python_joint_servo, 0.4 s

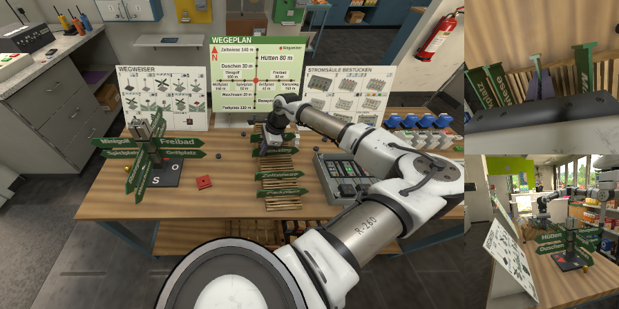R joints 69 97 -99 100 -73 74 -65, 725 -129 915, -1 21 -98, 100 4 0, 4. Torso joints 675. Base. Camera 247 -1 1462, 65 -1 -76, -2 -100 0
arm.servo_j([1.200, 1.696, -1.733, 1.739, -1.281, 1.300, -1.138])
arm.gripper.move(0.004)
torso.move(0.675)
base.move(0.000, 0.000, 0.000)

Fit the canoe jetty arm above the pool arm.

arm.servo_j([1.202, 1.715, -1.711, 1.744, -1.260, 1.317, -1.132])
arm.gripper.move(0.000)
